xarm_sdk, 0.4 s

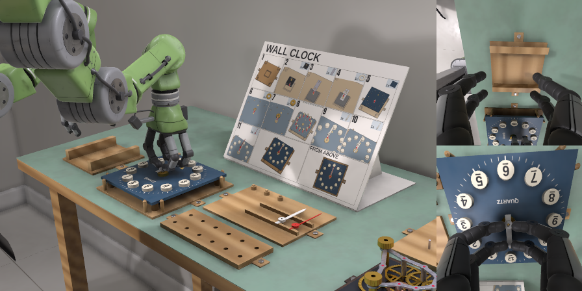R 466 47 36, -5 0 -100, 2 100 0, 8, tips 19 -13 130, 18 12 130, -18 10 131, -18 -10 131. L 426 306 94, 0 0 -100, 100 0 0, 80, tips 18 48 147, 18 -48 147, -18 -48 146, -18 48 146. Base. Camera -297 -1075 588, 59 73 -35, 76 -64 -6
right.set_servo_cartesian([465.8, 47.1, 36.1, -179.8, -2.8, 178.6])
right.set_gripper_position(57)
right.move_thumb(18.6, -12.9, 130.2)
right.move_index(18.4, 11.5, 130.2)
right.move_middle(-18.4, 10.0, 130.7)
right.move_ring(-18.4, -9.8, 130.9)
left.set_servo_cartesian([425.7, 305.6, 93.6, -179.9, -0.1, 90.2])
left.set_gripper_position(537)
left.move_thumb(18.4, 47.7, 146.5)
left.move_index(18.4, -48.0, 146.7)
left.move_middle(-18.4, -47.9, 146.4)
left.move_ring(-18.4, 47.8, 146.5)
base.move(0.0, 0.0, 0.0)

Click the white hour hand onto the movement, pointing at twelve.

right.set_servo_cartesian([465.8, 46.9, 32.8, -179.8, -2.7, 178.6])
right.set_gripper_position(0)
right.move_thumb(18.6, -8.6, 127.5)
right.move_index(18.4, 3.7, 126.2)
right.move_middle(-18.4, 1.2, 125.9)
right.move_ring(-18.4, -0.6, 126.0)
left.set_servo_cartesian([425.8, 305.7, 93.4, -179.8, 0.0, 90.2])
left.set_gripper_position(540)
left.move_thumb(18.4, 47.8, 146.5)
left.move_index(18.4, -48.3, 146.7)
left.move_middle(-18.4, -47.5, 146.4)
left.move_ring(-18.4, 47.9, 146.4)
base.move(0.1, -0.1, 0.0)
